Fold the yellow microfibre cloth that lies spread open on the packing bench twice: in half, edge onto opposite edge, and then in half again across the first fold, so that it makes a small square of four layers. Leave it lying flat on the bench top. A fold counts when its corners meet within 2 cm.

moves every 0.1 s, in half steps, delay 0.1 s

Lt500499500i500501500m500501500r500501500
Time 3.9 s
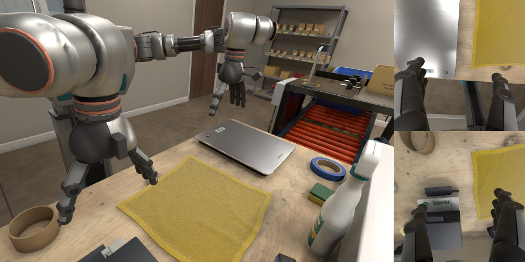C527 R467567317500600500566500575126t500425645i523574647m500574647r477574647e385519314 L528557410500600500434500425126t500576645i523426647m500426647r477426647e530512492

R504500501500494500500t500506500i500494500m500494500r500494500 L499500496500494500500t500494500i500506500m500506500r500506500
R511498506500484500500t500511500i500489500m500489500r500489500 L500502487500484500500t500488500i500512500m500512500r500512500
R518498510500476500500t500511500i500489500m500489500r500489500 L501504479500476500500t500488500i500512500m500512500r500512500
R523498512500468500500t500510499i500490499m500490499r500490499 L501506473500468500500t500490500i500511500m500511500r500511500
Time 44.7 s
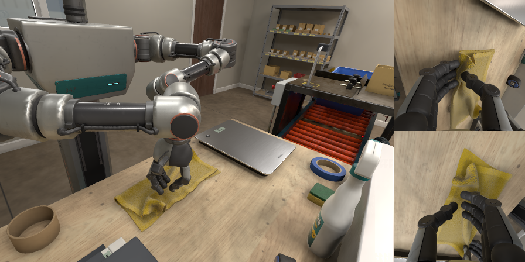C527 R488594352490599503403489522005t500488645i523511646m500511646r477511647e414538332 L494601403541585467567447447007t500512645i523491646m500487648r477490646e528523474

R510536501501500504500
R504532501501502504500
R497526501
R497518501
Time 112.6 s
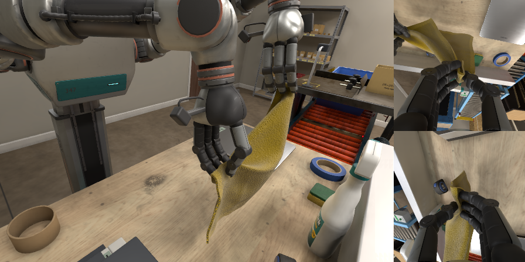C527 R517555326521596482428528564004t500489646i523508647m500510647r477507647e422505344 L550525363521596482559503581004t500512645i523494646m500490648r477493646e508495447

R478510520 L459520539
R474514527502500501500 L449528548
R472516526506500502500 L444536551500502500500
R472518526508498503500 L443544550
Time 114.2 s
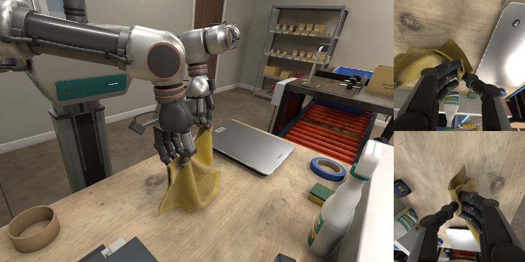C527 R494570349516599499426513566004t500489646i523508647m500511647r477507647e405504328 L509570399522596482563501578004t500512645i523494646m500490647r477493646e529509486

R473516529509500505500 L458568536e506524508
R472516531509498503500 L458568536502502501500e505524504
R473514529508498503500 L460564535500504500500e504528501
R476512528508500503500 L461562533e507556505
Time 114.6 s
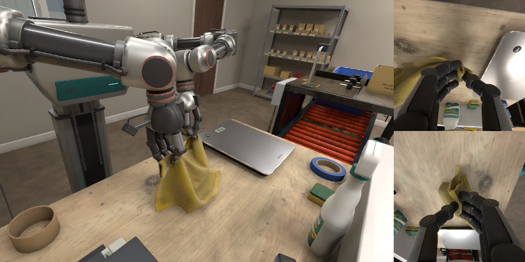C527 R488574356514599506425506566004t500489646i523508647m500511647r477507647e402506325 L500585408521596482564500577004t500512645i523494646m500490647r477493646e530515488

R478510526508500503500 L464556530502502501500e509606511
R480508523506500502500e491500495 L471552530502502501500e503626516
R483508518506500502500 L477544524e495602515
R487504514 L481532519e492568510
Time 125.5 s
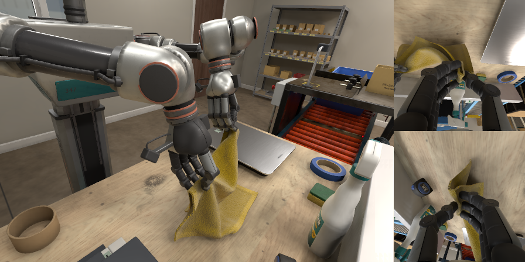C527 R507572334530595496430525567004t500489646i523508647m500511647r477507647e407509328 L525561381527594477566500575004t500512645i523494646m500490647r477493646e528522472

R479512529504498506500 L457546538503500503500
R479510529504498506500 L457546538
R479508529506498506500 L457546538501500503500
R478508528506498506500 L457546538501500503500
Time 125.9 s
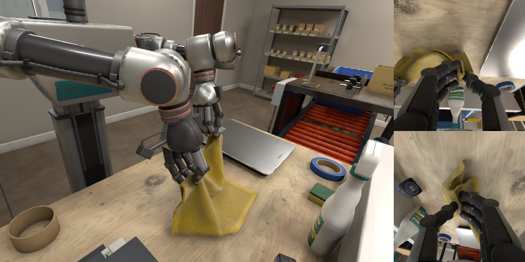C527 R502575340526597500429520567004t500489646i523508647m500511647r477507647e406509327 L516571389525594478566500575004t500512645i523494646m500490647r477493646e530527478

R478508528506498506500 L457546538502500505500e505518523
R479508529506498508500 L457546538
R479508529506500508500 L459546539503500503500
R479506531506500506500 L457546538
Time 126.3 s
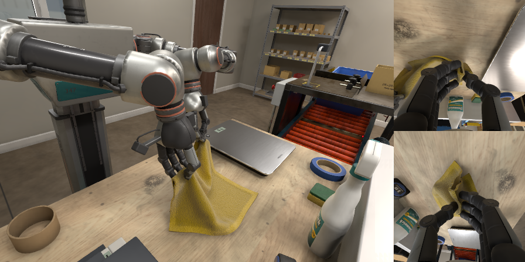C527 R497577347521598504427513567004t500489646i523508647m500511647r477507647e405510326 L506581398524595479566500575004t500512645i523494646m500490647r477493646e531532483

R479506531506498506500 L457546538
R477508530506498506500 L457548538503500503500
R478508528506498506500 L457548538
R480506527506498506500 L460546537
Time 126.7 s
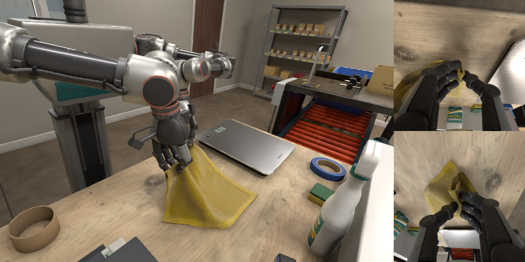C527 R492578354517598508426507567004t500489646i523508647m500511647r477507647e404510326 L497592406522596480566500575004t500512645i523494646m500490647r477493646e531538486

R481506525504498506500 L463540534501500503500
R484504522504500506500 L469534529503500503500
R488504517 L476526521e496528505
R492504512503498503500 L482520515e494532504
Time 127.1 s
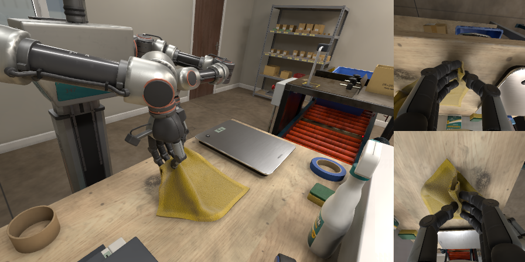C527 R488579359513598512425502567004t500489646i523508647m500511647r477507647e403510325 L489600413521596481566500575004t500512645i523494646m500490647r477493646e530543488

R495502507 L490512509e495522502
Le497510501
hold
hold
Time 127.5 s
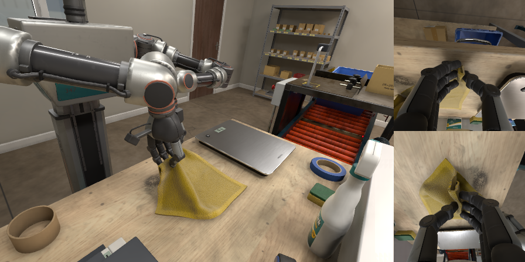C527 R488580360511598513425500566004t500489646i523508647m500511647r477507647e403511325 L487602415521596482566500575004t500512645i523494646m500490647r477493646e529548489

hold
Lt500500499i500497501m500501499r500498500
Lt500508500i500489502m500493500r500490501
Lt500516500i500481501m500484500r500481501
Lt500517500i500482500m500482499r500481500
Li500485499r500485499
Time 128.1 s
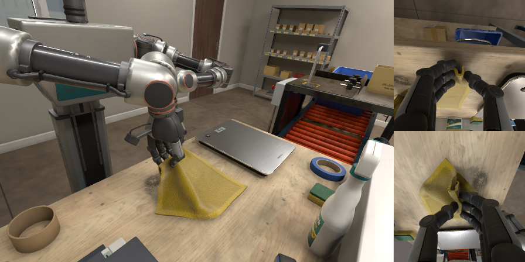C527 R488580360511598513425500566004t500489646i523508647m500511647r477507647e403511325 L487602415521596482566500575021t500520645i523482647m500482647r477482647e529548489

hold
hold
Lr500499500
hold
hold
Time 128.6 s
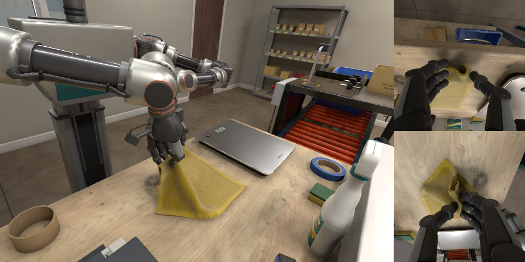C527 R488580360511598513425500566004t500489646i523508647m500511647r477507647e403511325 L487602415521596482566500575041t500530645i523471646m500471646r477471646e529548489

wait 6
R498500499 L500490500
R497500497 L502470501
R497502497 L504458499500506500500
R497502497 L506458496503516499500
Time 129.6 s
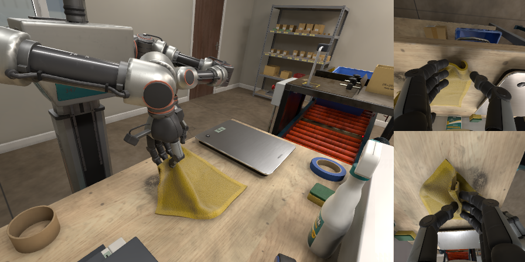C527 R487580360511598513425500566004t500489646i523508647m500511647r477507647e403511325 L488598415521596482567500575041t500530645i523471646m500471646r477471646e530547489

L508464494506526500500
R499500497 L513470494508532501500
L515474493506534500500
R498502499 L516476491506534500500
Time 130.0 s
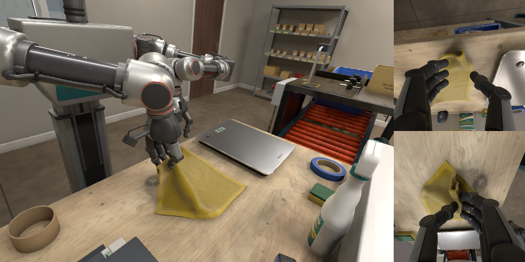C527 R487580359511598513425500566004t500489646i523508647m500511647r477507647e403511324 L490590414517597482580497559041t500530645i523471646m500471646r477471646e530542490

R498502499 L518482489506534500500
R499502497 L524486487506534500500
R499500497 L524490485508534501500
R499500497 L525494483508536501500
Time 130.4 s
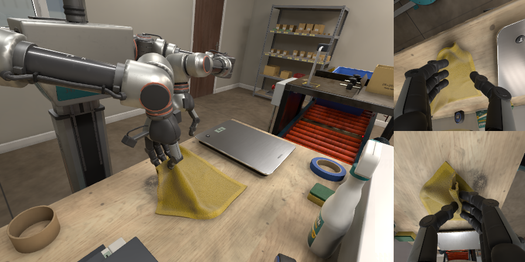C527 R486580359511598513425500566004t500489645i523508647m500511647r477507647e402511324 L494586411512598483593495536041t500530645i523471646m500471646r477471646e531539491

R499500497 L524498481506536500500
R499502497 L522500480506534500500e501488492
L520502477506534500500e500490487
R497500497 L520502477506534500500
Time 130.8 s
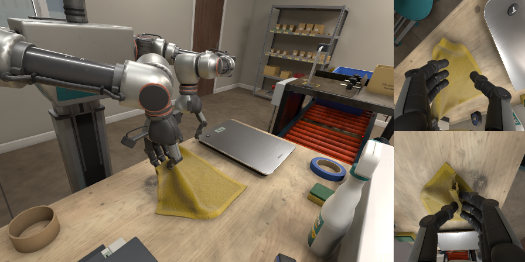C527 R486581359511598513425500566004t500489645i523508647m500511647r477507647e402511324 L499586407507599486599494510041t500530645i523471646m500471646r477471646e531537490

L520504477506534500500
R499500497 L519504477506536500500
R498502499 L519504477506536500500
R499502497 L519506477506534500500
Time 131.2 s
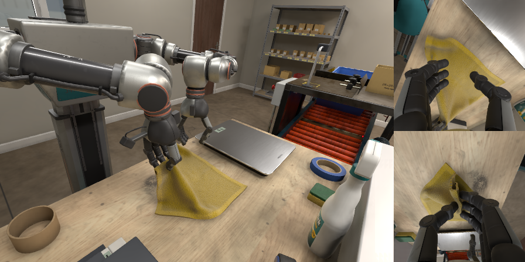C527 R486581358511598513425500566004t500489645i523508647m500511647r477507647e401511324 L503587402503599490598495482041t500530645i523471646m500471646r477471646e531536486

R499502497 L519506477506534500500
R499500497 L517506476506536500500
R497500497 L517508476506534500500
L517508476506534500500
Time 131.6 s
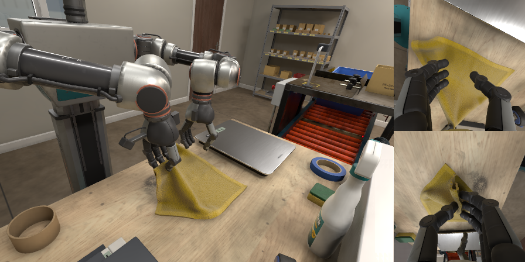C527 R485581358511598513425500566004t500489645i523508647m500511647r477507647e401511323 L507588397501600495590497456041t500530645i523471646m500471646r477471646e530536480

L516506478506532500500
R498502499 L513506481504528499500
L513506481503522499500
R499500497 L513506481503512499500
